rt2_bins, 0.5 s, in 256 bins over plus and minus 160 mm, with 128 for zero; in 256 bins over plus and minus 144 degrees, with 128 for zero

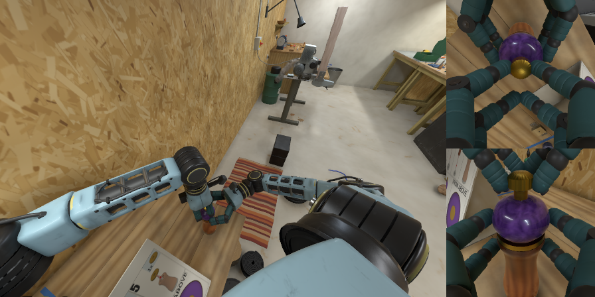R 337 -146 129, 7 99 -13, 100 -7 0, 49, tips 19 -32 131, 19 33 131, -19 30 130, -19 -30 131. L 341 -122 186, 0 0 -100, -99 15 0, 16, tips 19 16 130, 19 -16 131, -19 -7 128, -19 6 128. Base. Camera 120 -51 664, 59 -43 -68, -59 -81 0

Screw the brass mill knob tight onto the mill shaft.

0 128 128 128 128 128 128 177 128 128 128 128 128 128 128 128 128 128 128 128 138 116 128 128 128 71 252 128 130 129 128 124 130 128 124 130 128 131 130 128 128 128
